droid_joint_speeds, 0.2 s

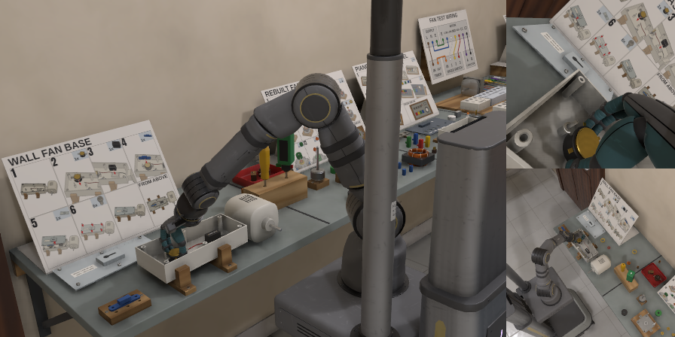R joints -48 19 -11 116 -52 24 85, 447 236 54, 0 1 -100, 100 -2 0, 41, tips 12 12 104, 18 65 105, 4 66 105. Torso joints 458. Base. Camera -542 859 703, 70 -62 -36, -68 -73 -5

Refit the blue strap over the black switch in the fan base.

[0.11, -0.25, 0.18, -0.13, 0.38, 0.32, -0.45, 0.58, 0.000, 0.037, 0.000, 0.000, -0.033, 0.000, -0.005, -0.032, 0.000, 0.000, 0.000, 0.000, 0.00]
